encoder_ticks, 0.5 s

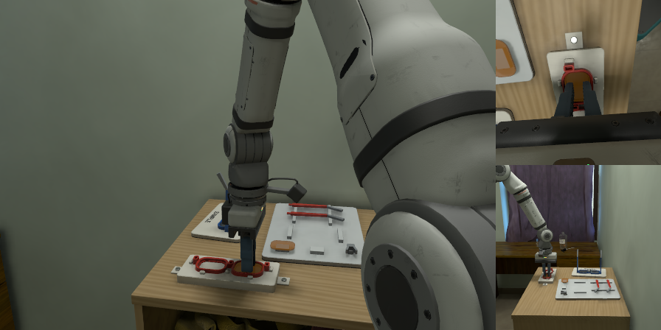R joints 14 36 117 0 27 -61, 511 -114 934, 0 0 -100, -73 68 0, 13. Torso joints 598. Base. Camera -61 241 1310, 82 -51 -27, -53 -85 0
2209,2460,3378,2048,2354,1352,13,598,0,0,2048

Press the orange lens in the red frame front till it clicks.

2210,2456,3381,2049,2358,1350,13,597,0,0,2048
